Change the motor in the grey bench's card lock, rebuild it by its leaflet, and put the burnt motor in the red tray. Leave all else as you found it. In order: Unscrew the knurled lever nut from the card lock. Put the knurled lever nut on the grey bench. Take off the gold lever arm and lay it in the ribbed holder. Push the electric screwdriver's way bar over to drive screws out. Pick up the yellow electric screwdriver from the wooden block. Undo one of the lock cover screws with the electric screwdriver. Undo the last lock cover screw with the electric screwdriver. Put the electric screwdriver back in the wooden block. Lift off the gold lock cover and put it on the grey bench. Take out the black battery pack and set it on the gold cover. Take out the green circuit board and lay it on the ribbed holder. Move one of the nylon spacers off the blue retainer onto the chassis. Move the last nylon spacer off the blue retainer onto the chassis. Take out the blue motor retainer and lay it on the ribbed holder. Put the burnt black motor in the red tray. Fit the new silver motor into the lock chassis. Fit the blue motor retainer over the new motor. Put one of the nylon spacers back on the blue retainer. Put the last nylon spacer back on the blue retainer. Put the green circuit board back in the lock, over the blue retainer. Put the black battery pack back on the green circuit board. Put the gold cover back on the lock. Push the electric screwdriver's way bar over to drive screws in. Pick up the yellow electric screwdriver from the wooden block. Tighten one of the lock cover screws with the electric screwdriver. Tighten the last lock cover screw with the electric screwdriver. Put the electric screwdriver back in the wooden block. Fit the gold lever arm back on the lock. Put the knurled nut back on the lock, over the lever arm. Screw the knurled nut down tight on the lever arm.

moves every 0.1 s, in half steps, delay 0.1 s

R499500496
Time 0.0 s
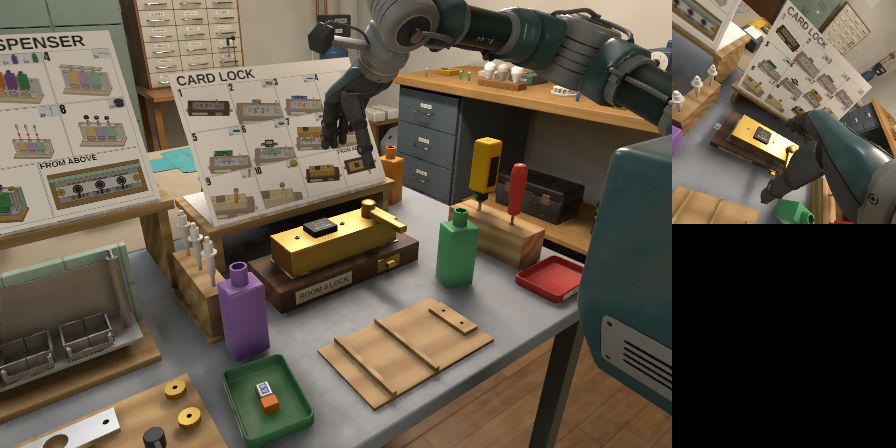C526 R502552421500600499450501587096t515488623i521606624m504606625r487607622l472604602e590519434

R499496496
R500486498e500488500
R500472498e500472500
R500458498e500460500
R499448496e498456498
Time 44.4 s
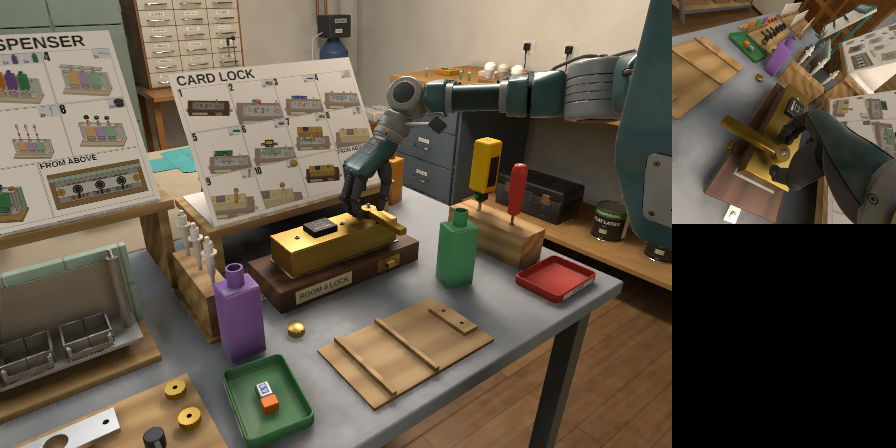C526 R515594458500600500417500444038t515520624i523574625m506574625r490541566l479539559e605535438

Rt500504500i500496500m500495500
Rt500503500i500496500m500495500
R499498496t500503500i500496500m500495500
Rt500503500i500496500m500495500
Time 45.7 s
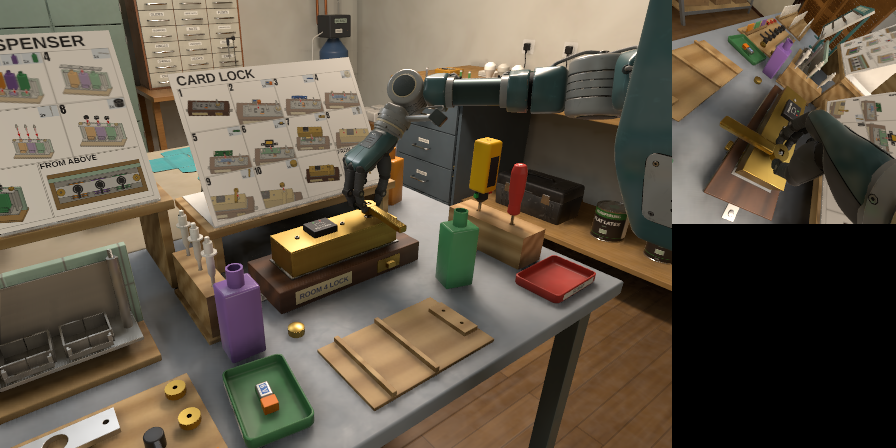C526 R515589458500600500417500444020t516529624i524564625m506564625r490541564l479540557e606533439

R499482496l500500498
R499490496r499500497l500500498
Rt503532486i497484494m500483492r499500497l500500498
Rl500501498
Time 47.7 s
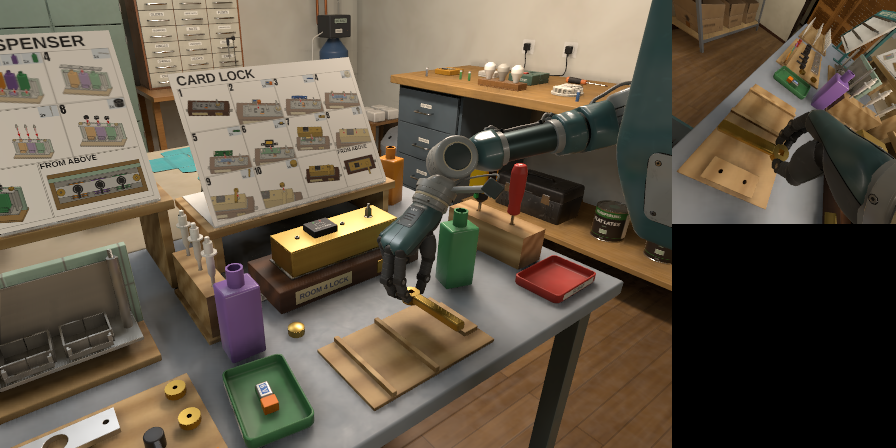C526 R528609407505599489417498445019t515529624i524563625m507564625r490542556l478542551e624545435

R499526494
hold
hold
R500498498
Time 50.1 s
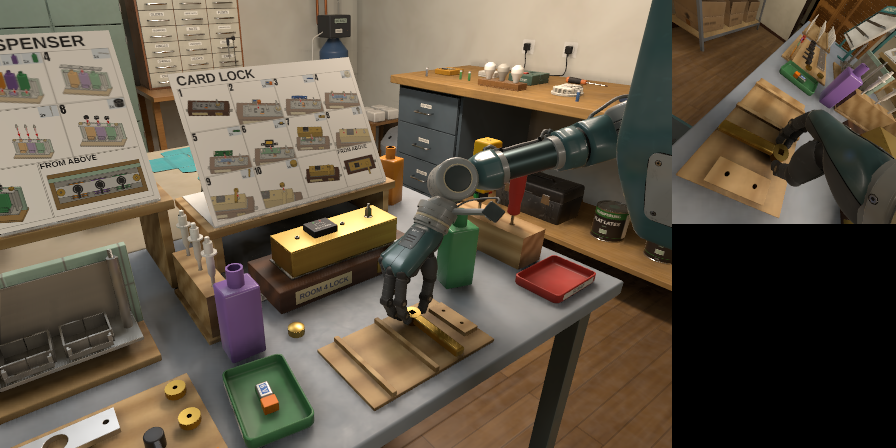C526 R529616405505599489417498445026t515526624i524567625m507567625r490542556l478542551e624548434

Rt500493500i500508500m500508500r500499506l500499504
Rr500499505l501498504
Rm499501500l501499506
Rr500500502l501499504
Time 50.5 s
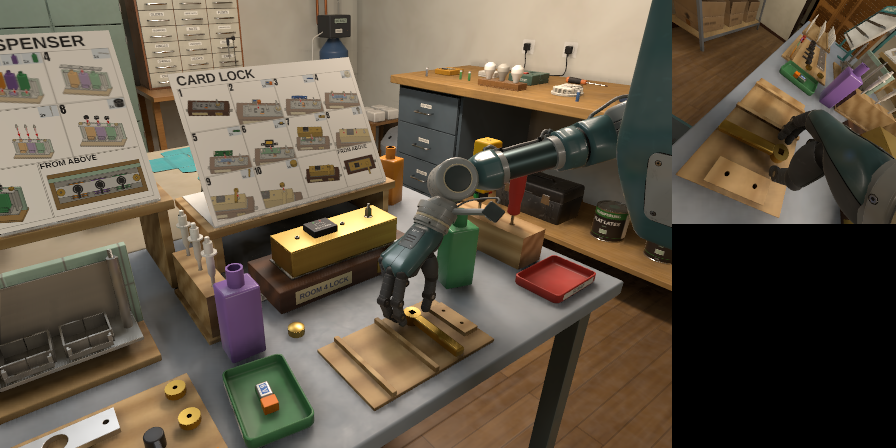C526 R529616405505599489417498445042t515518624i524575625m507576625r490541561l478540555e624549434

Rr500500502l500500503
hold
Rr500500502l500500501
R500490498r500500502
R500480498
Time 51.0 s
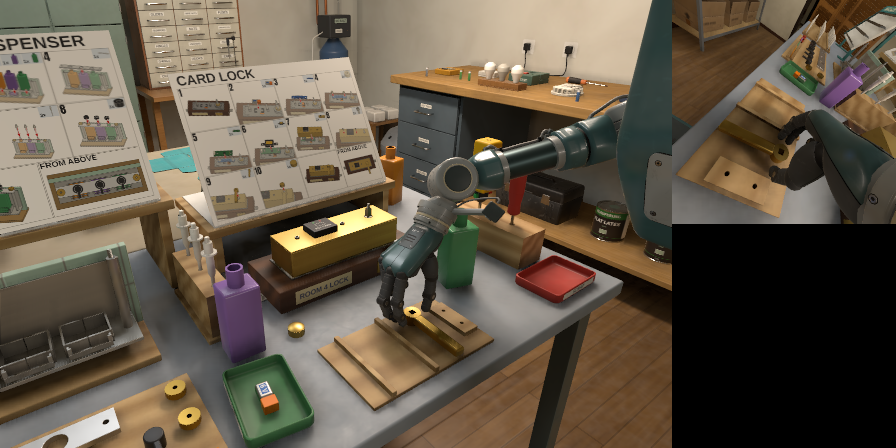C526 R529616405505599489417498445043t515518624i524575625m506576625r490541564l478539559e624549434

R500476498
R500480498
R500488498
R499494496
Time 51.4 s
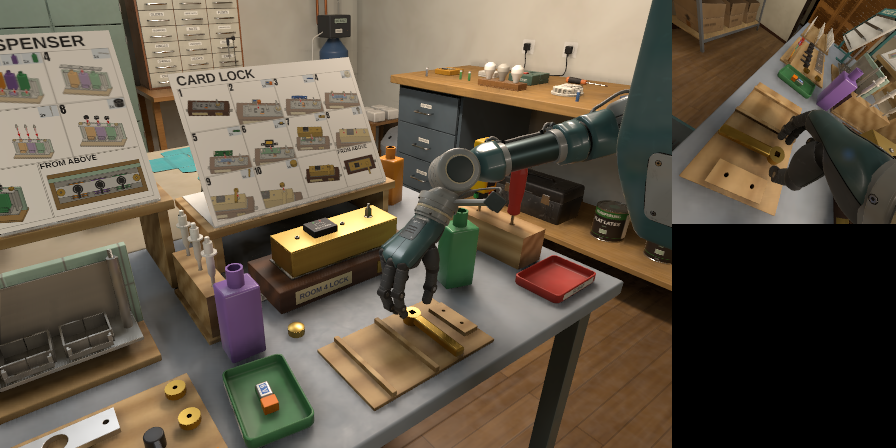C526 R529612405505599489417498445043t515518624i524575625m506576625r490541565l479539559e624547434

hold
hold
R500476500500504500500t500497500i500503500m500503500
R502450502498510498500t500492500i500508500m500508500
R511422509498518498500
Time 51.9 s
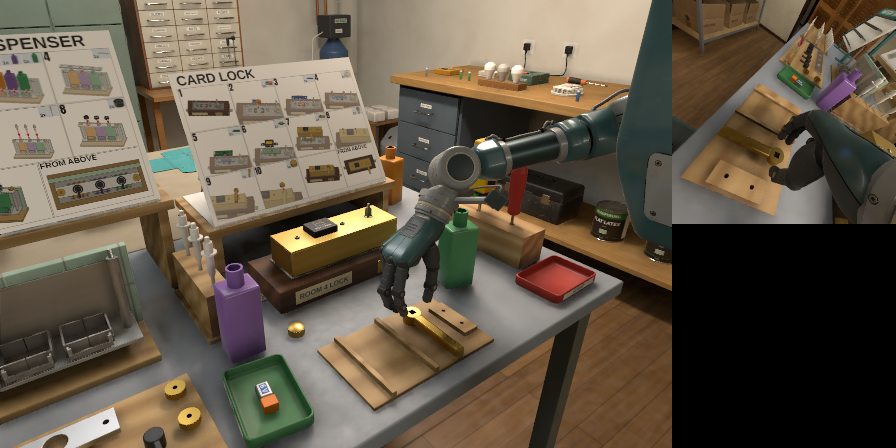C526 R529610405505599489416498446043t515518624i524576625m506576625r490541565l479539559e625546435

R522408517498524498500t500495500
R536404530498526498500e558446513
R546412540496528497500e568446507
R555424551496530497500e576452498
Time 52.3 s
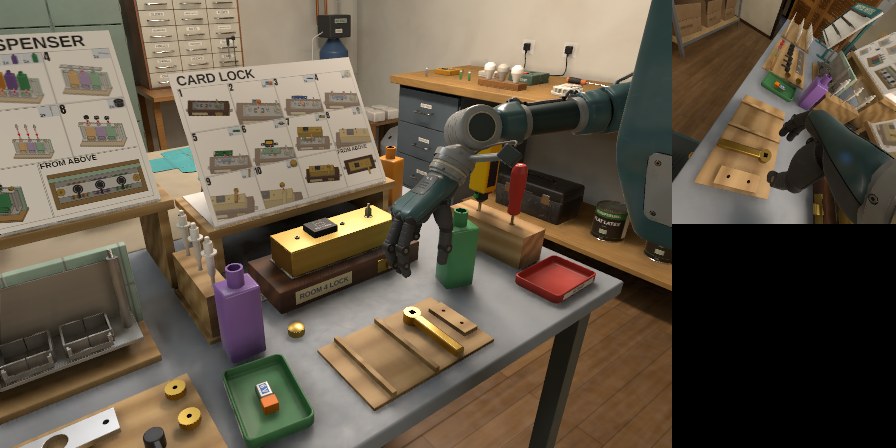C526 R533592409504599486409498459058t515510624i524583625m506583625r490541565l479539559e633537438

R564434558496532497500e585456489
R569444562496532497500e588456482
R571452565496532499500
R570458570494534499500
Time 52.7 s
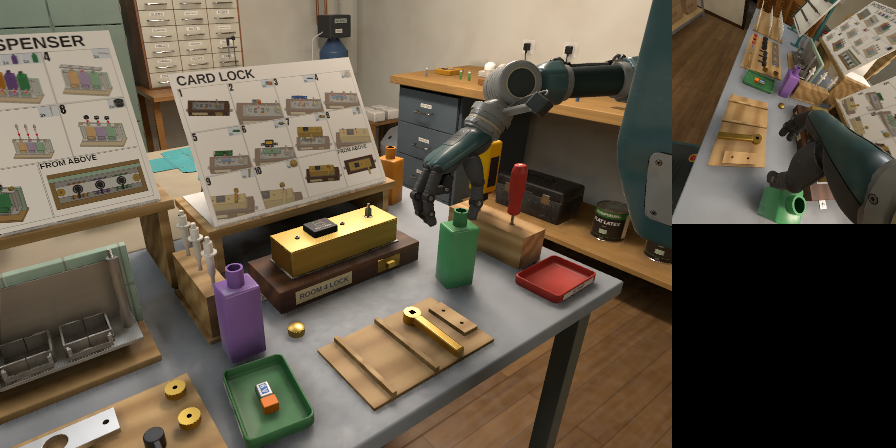C526 R546578421502598482402499481058t515510624i524583625m506584625r490541565l479539559e651527436

R568458574494534499500
R563458579496536497500
R557458583496536499500
R552458588496536499500
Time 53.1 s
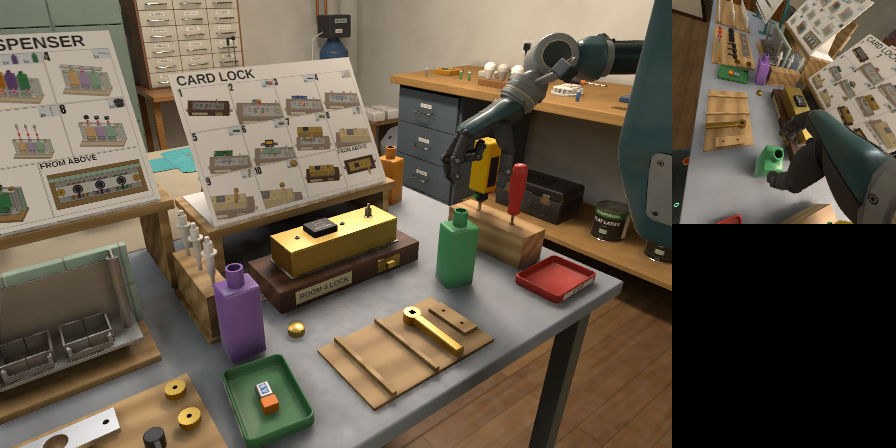C526 R561569437498598478400499506058t515510624i524583625m506584625r490541565l479539559e666521429

R548458589494536501500
R540456592496536501500
R537458594496536501500
R531460597496534501500e500482502
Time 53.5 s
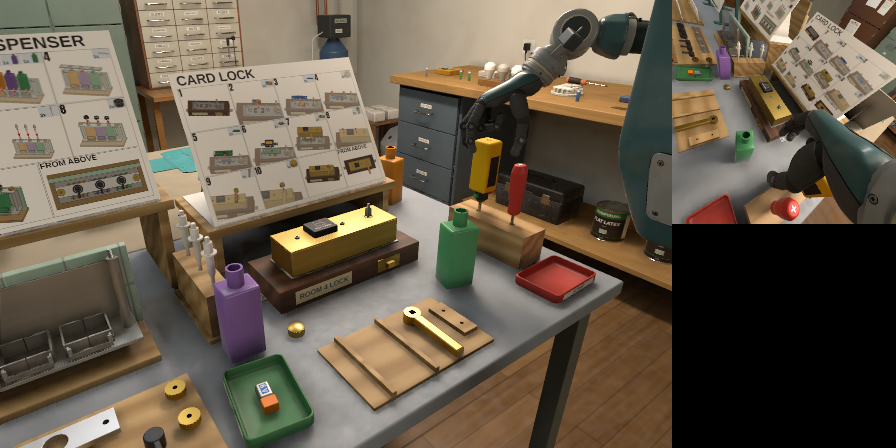C526 R571560456491597476405499531058t515510624i524583625m506584625r490541565l479539559e672517425

R529468599496534501500
R527492599496534501500
R524522594496534501500
R520558578498534502500
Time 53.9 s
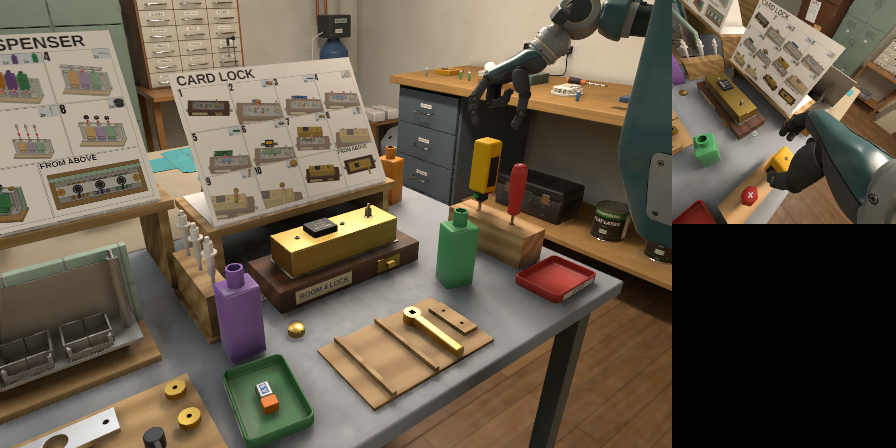C526 R577554477484596475416500554058t515510624i524583625m506584625r490541565l479539559e671515426

R516582558498532502500
R511600535498530502500
R507606521498528502500
R503608510498526502500
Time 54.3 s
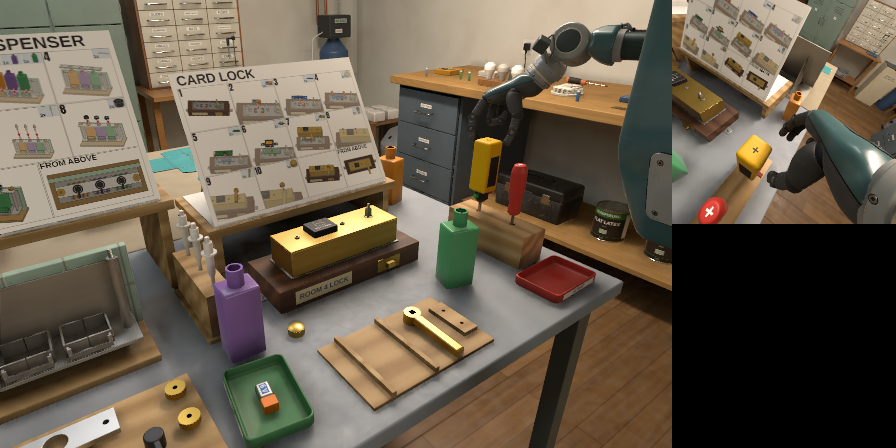C526 R581570490477595477430501571058t515510624i524583625m506584625r490541565l479539559e669519427

R503604504498524502500e494526499
R500584500500518502500
R500558498502510502500
R499530496
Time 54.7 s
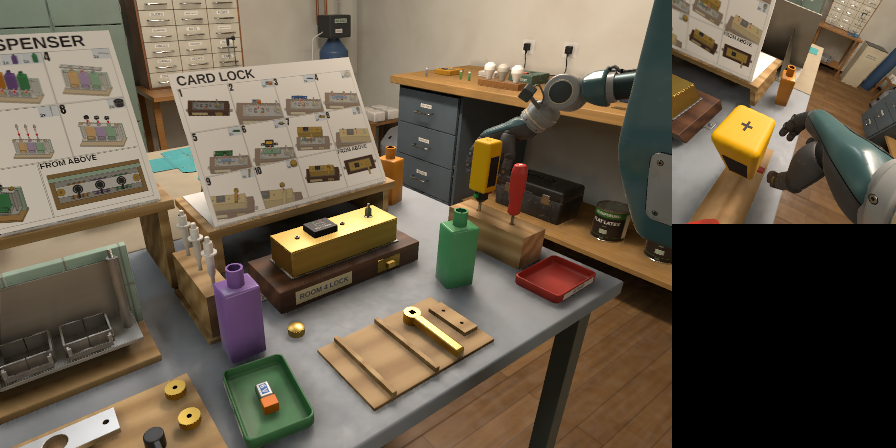C526 R582590493472594480443501582058t515510624i524583625m506584625r490541565l479539559e668525427

R499508496500502500500
hold
hold
R494496497
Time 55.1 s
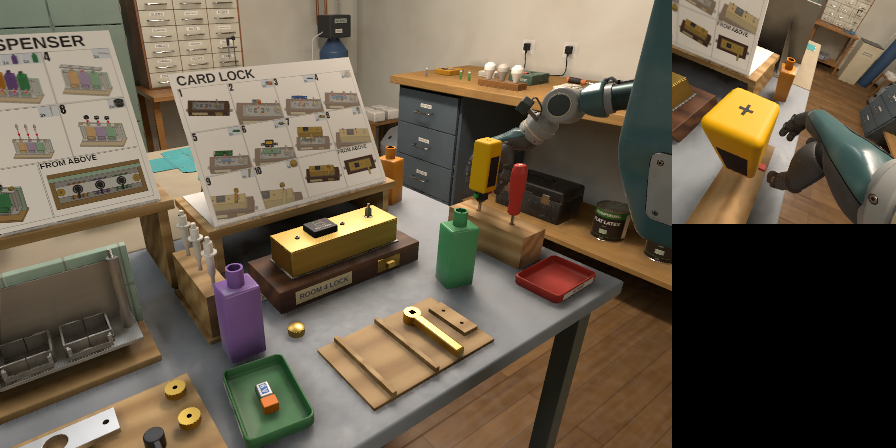C526 R582594493471594480444501583058t515510624i524583625m506584625r490541565l479539559e668526427

R492496499
R490496497
R489498493
R489498489
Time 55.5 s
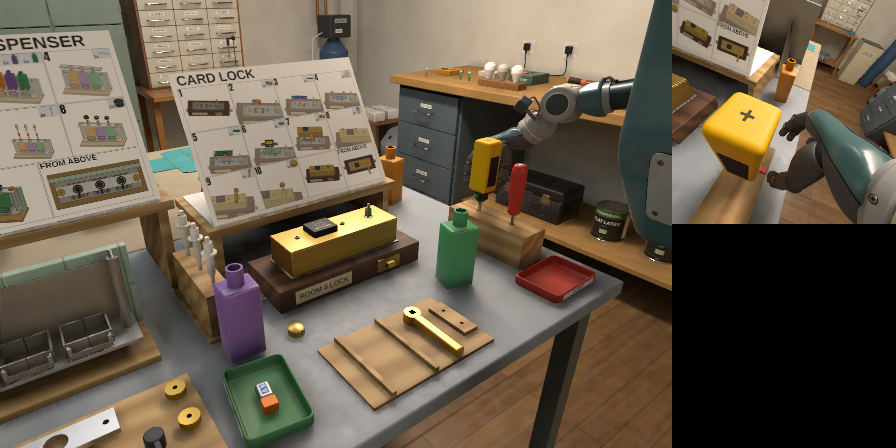C526 R581594493472594480444501583058t515510624i524583625m506584625r490541565l479539559e667526427

R489498489
R489498489
R489498489
R491498489
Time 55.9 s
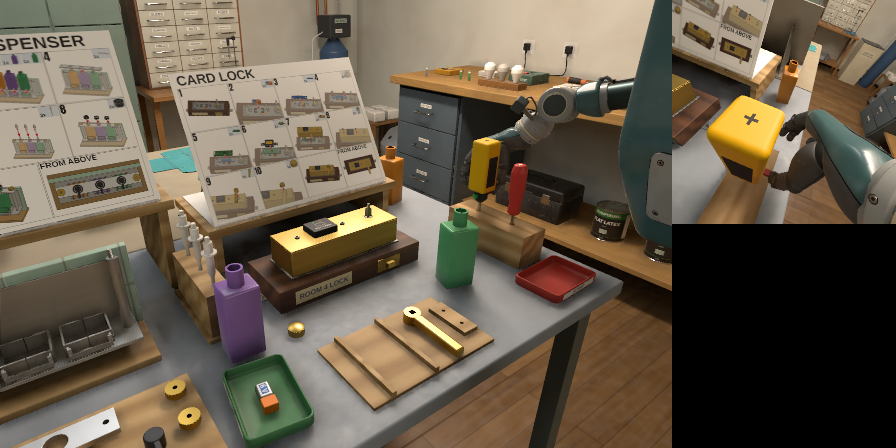C526 R579594492472594480444501583058t513510624i524583625m506584625r490541565l479539559e666527428

R491500491t504500501
hold
Rt501500500
R504498499
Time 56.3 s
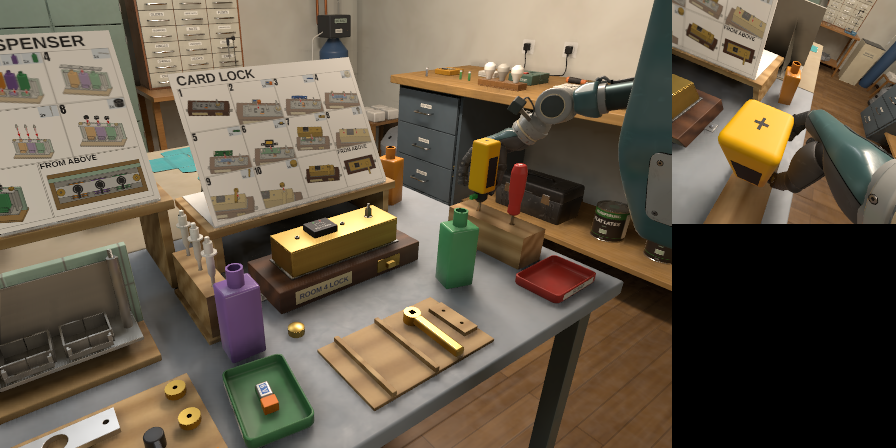C526 R577594491472594480444501583059t514510625i524583625m506584625r490541565l479539559e666527428

R508498503
R517498510
R524498513
R517498510
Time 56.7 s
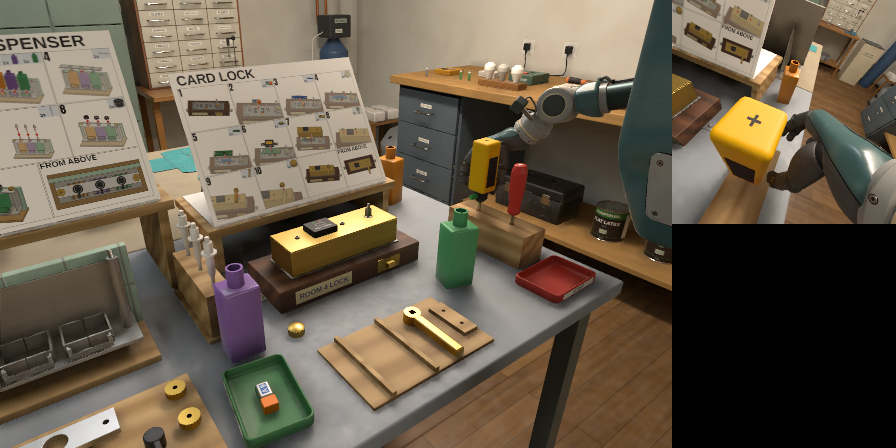C526 R579594492472594480444501583058t515510624i524583625m506584625r490541565l479539559e666527428

hold
hold
hold
R499476496
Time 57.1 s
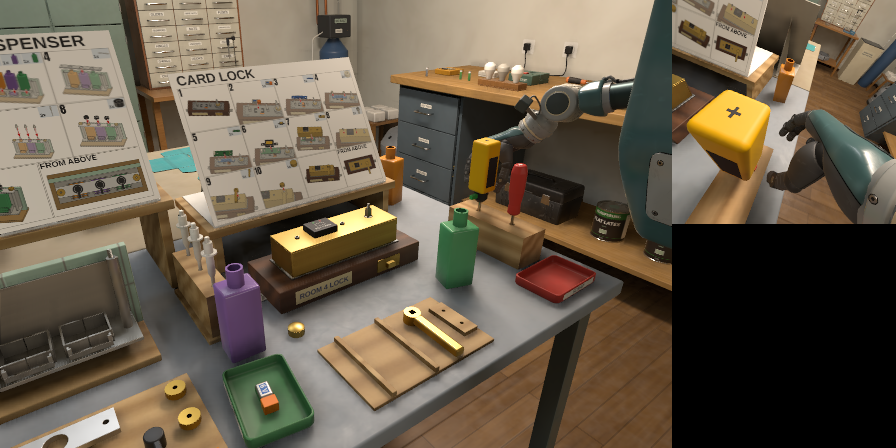C526 R582594494472594480444501583058t515510624i524583625m506584625r490541565l479539559e667527427

R499450496
R500418498
R499402496502500498500e512466498
R497390494507500491500e508462501
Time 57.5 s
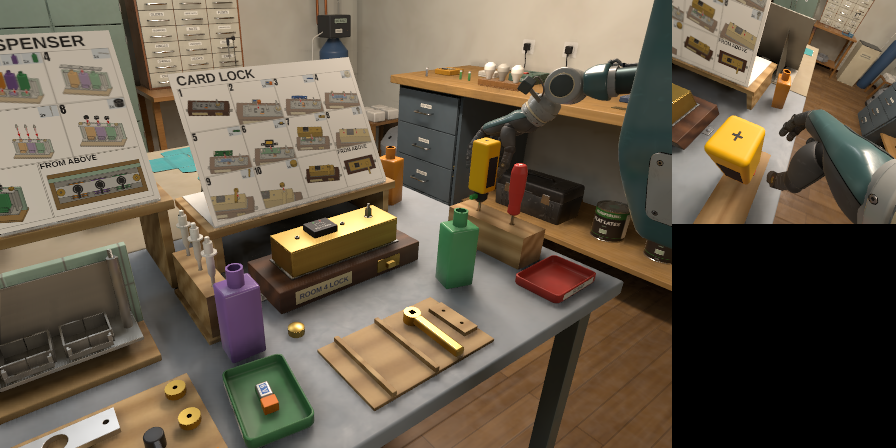C526 R582582494471594480445500583058t515510624i524583625m506584625r490541565l479539559e669524427

R495390491510500485500e506460501
R489392477515500478500
R483404460518500471500
R473440435520500471500
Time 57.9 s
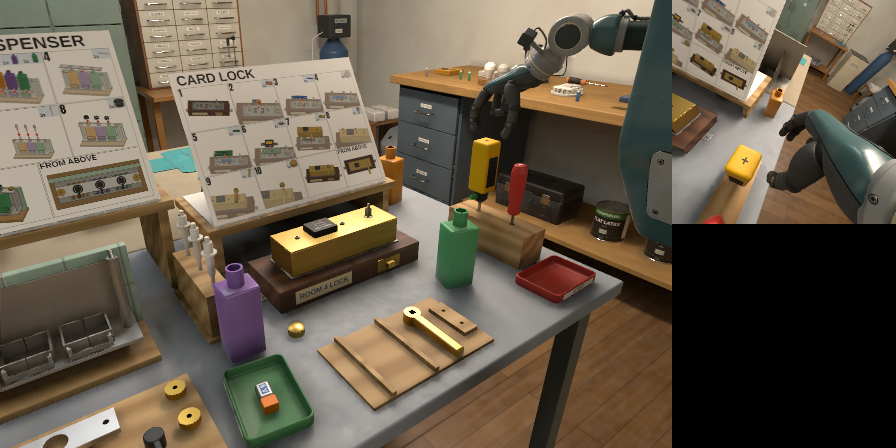C526 R581560491483598489445500583058t515510624i524583625m506584625r490541565l479539559e670516427

R470484421519500473500
R478522438512500482500
R488536469505500491500
R496528488501500496500
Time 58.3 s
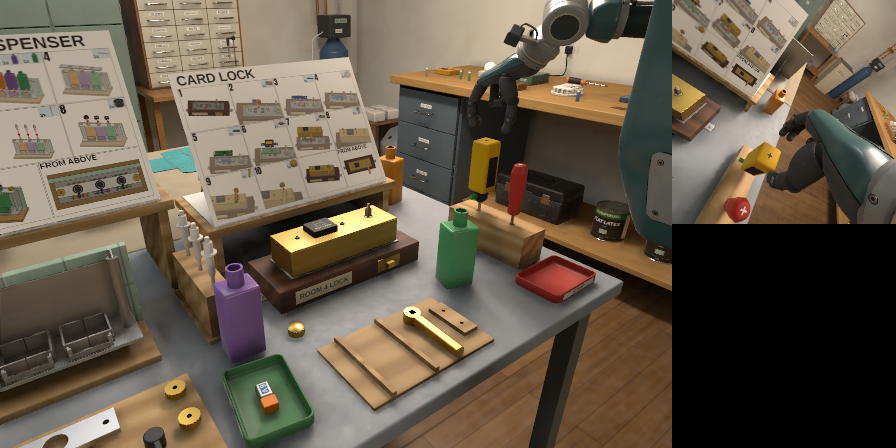C526 R576558479499600500445499584058t515510624i524583625m506584625r490541565l479539559e669513428

hold
hold
R499514496
R500532498
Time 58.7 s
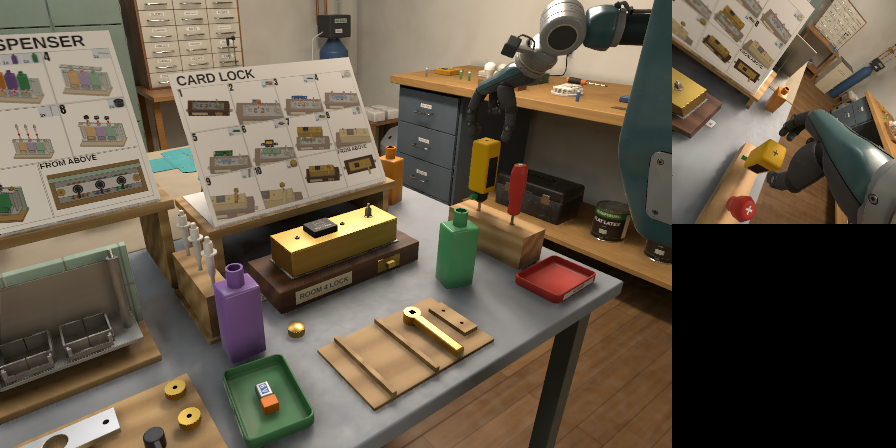C526 R576561479500600500445500584058t515510624i524583625m506584625r490541565l479539559e668514428

R500542498
R500540498
R499540496
R499540496
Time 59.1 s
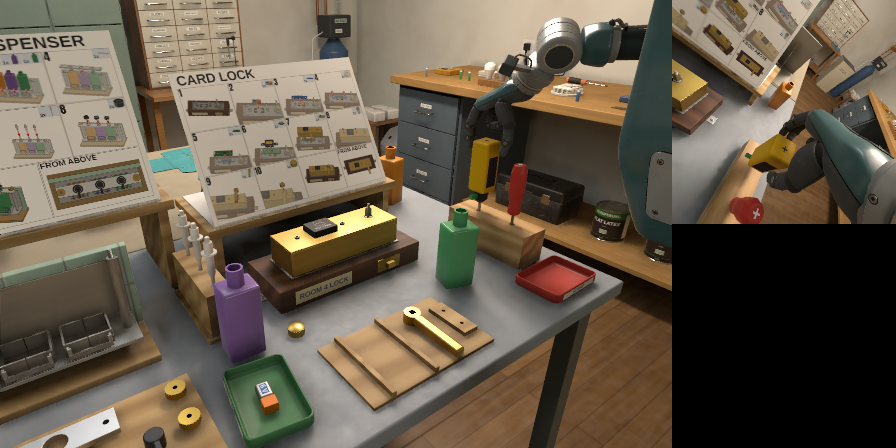C526 R576569479500600500445500584058t515510624i524583625m506584625r490541565l479539559e668517428

R497542496e500506500
R497540496
R497534496
R499528496r500499501
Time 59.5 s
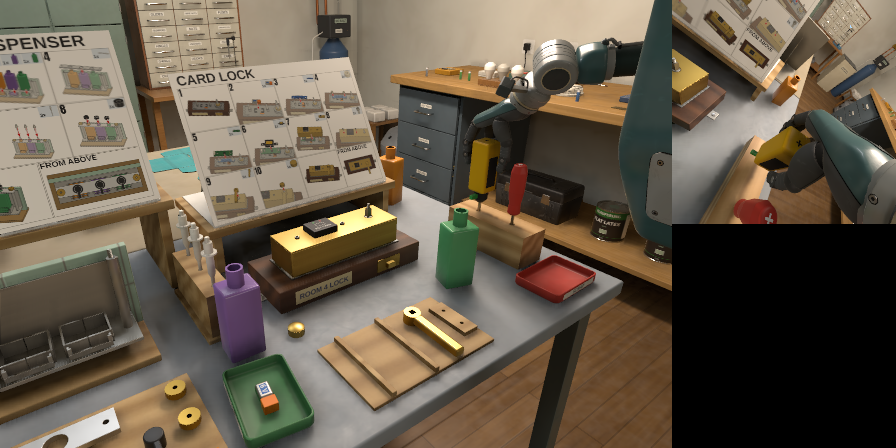C526 R576578479500600500445500584058t515510624i524583625m506584625r490541565l479539559e668518428

R499518496
R499506496500500500500r499499501
hold
hold
R498500498t500503500i500497500m500497500
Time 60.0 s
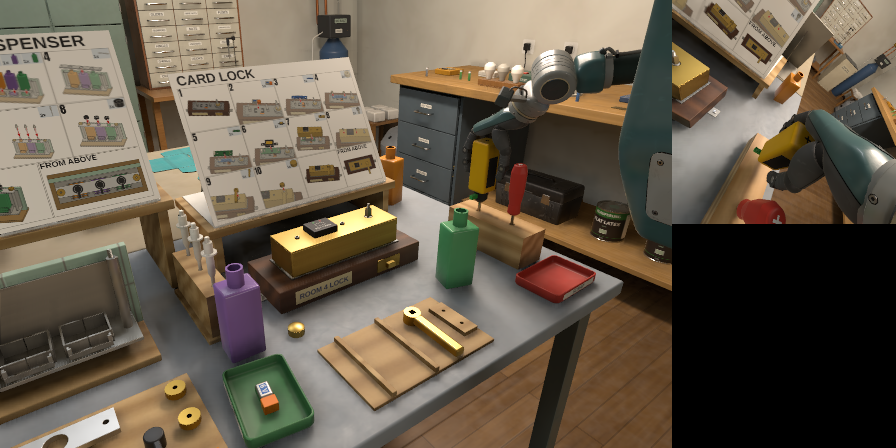C526 R576581479500600500445500584058t515510624i524583625m506584625r490540566l478539559e667520428

Rt500505500i500495500m500495500r500501500
Rm500495500
Rt500505500i500495500m500495500
Rt500504500i500495500m500495500
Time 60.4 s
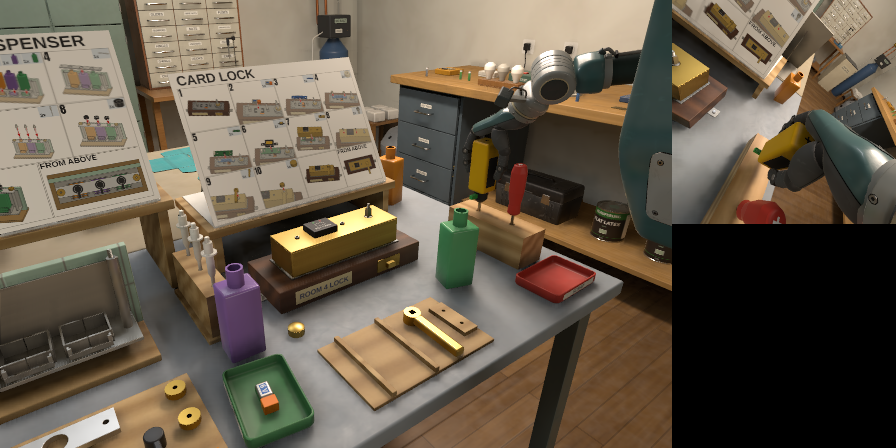C526 R576581479500600500445500584049t516514624i524579625m506579625r490540566l478539559e667520428

Rt499504500i500495500m500495500
Rt499504500i500499500m500498500
Rt500504500m500501500
Rt500504500
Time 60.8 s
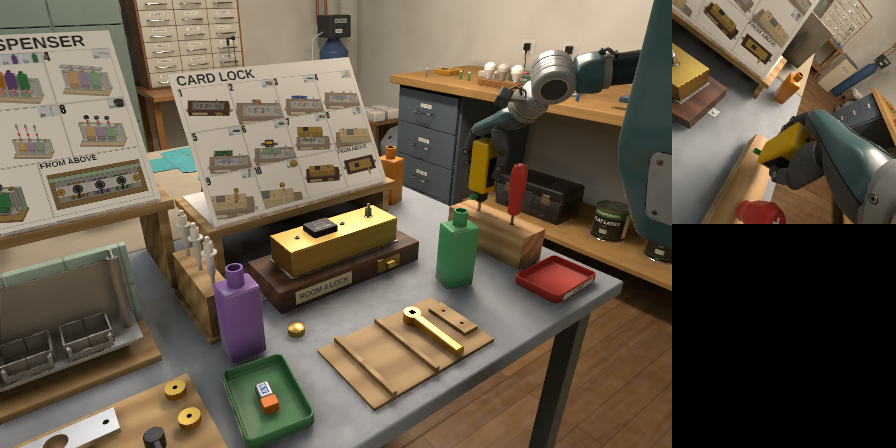C526 R576581479500600500445500584041t515519624i524576626m506576626r490540566l478539559e667520428

R499496496t500504500
R499488496t500504500
R497476496t500504499i499496499m500497499
R498460498t501515497i499490499m500491498r500500497l501500498
R498450498t502525493i498485497m500486496
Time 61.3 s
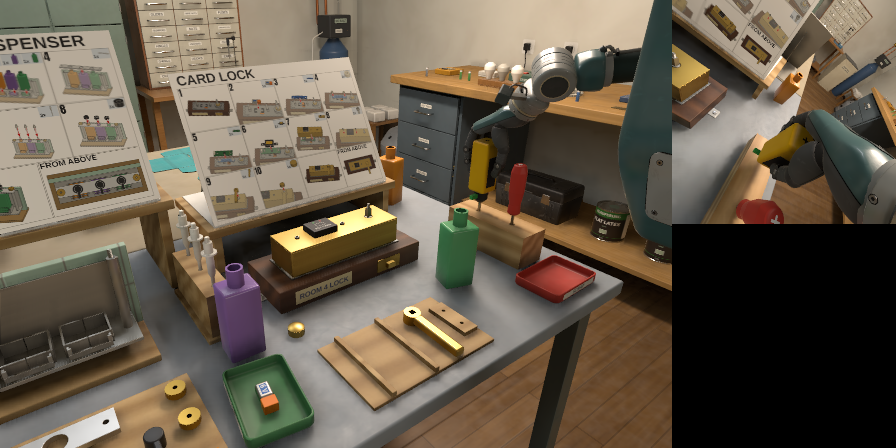C526 R576579479500600500445500584040t515522625i524576626m506577625r490540566l478539559e667519428

R500442498t502527492i499485497m500486496l501500497
R499440496t502529491i499484497m499486496r500500497
R500446498l501500497
R500454498r500500497
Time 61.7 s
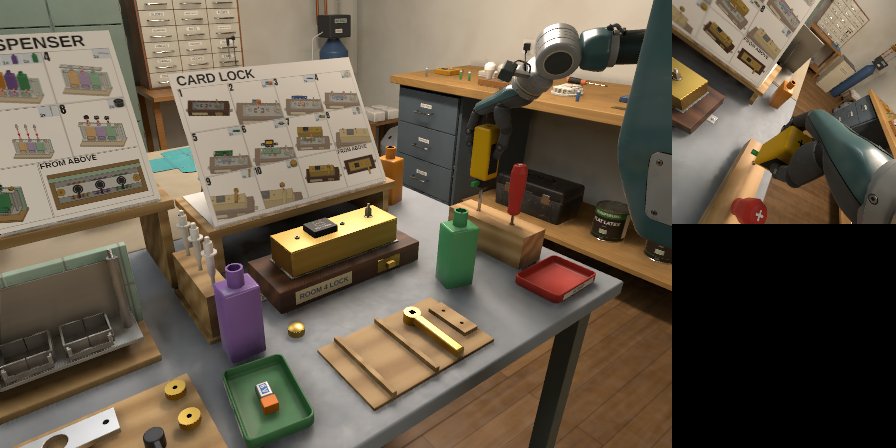C526 R576569479500600500445500584036t515523624i524574625m506574625r490540563l479539557e668517428

R500472498m500487496r500500497l500501498
Rl500500498
Rr500501497l500500498
hold
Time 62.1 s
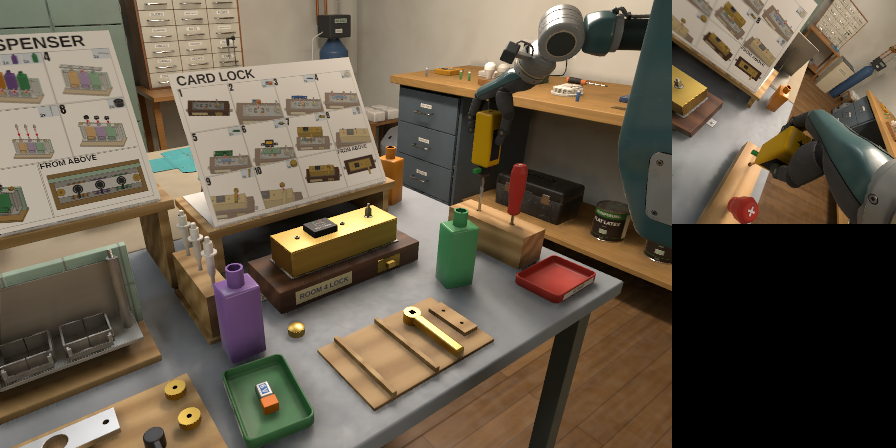C526 R576563479500600500445500584036t515523624i524574626m506574625r490540560l479540554e668515428

R499494496r500501497l500501498
R495474495
R485452492
R453444480t503529490r500501499l500501499e467482523
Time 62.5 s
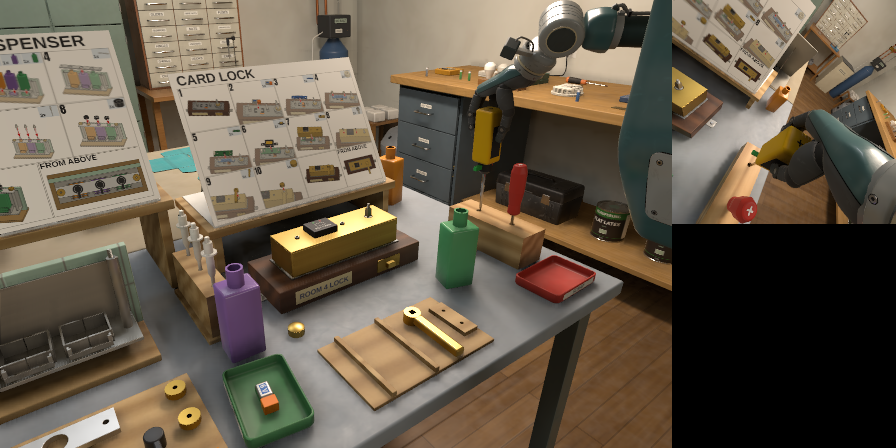C526 R576560479500600500445500584036t515523624i524574626m507574625r490541557l478540551e668515428

R423450468e442482536
R402460460
R398468459498500500500i498485496r500501499l500501500
R398470457
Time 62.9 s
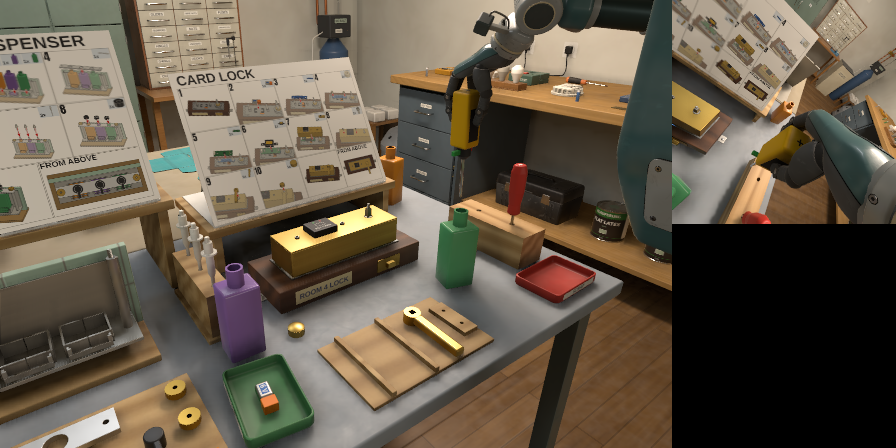C526 R560551473500600500445500584036t515523624i524574626m507574625r490542556l478541551e658512435

R398472457
R398472457500498502500
R396476457e406486520
R396478457498500502500e399482513
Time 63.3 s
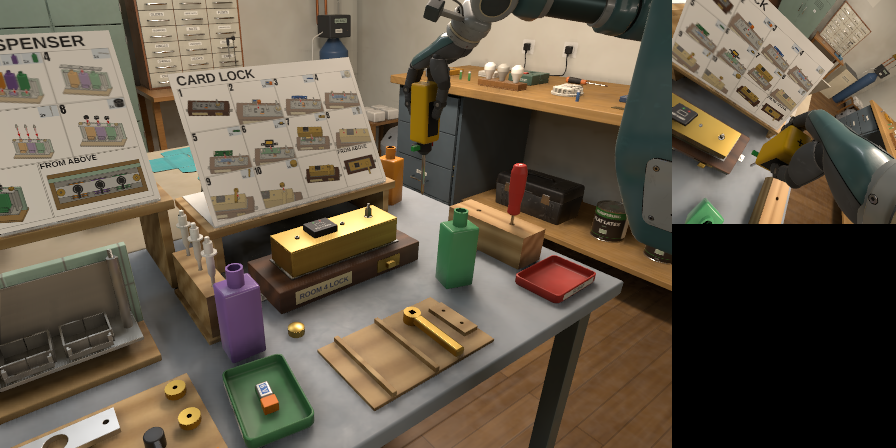C526 R538546465499600498444501583036t515523624i524574626m507574625r490543556l478542551e638510442

R396482457498500502500
R396490457
R396498457500500502500
R404516460
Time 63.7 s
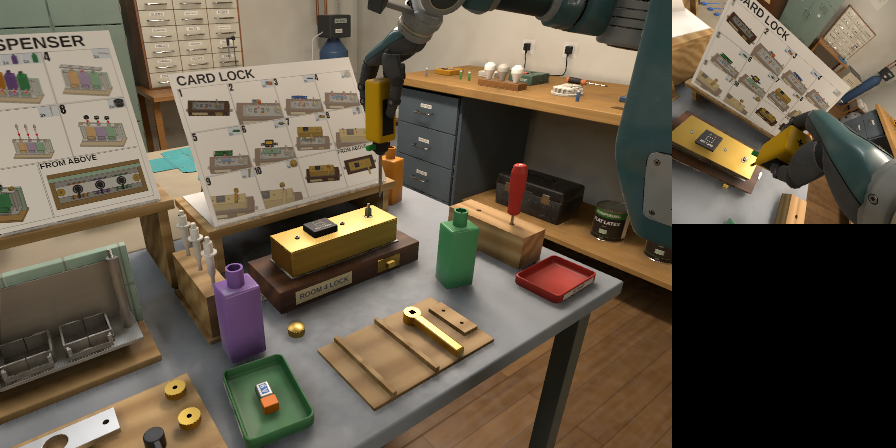C526 R516544456498600497445502583036t515523624i524574626m507574625r490543556l478542551e617508444

R421532466500500502500e430510489
R453540478
R481534490500500502500
R497522496
